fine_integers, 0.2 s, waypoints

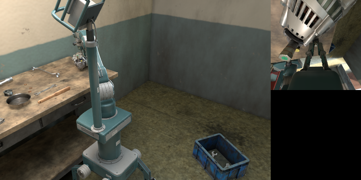R 549 -329 1033, -12 -15 -98, 0 -99 15, 9. Base. Camera -894 938 1748, 50 -71 -49, -81 -58 1
54910,-32879,103288,29893,-97,-1846,933,0,0,0

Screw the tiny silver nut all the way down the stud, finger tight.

55044,-33167,103386,28209,11382,-2641,1343,-5,-16,-1
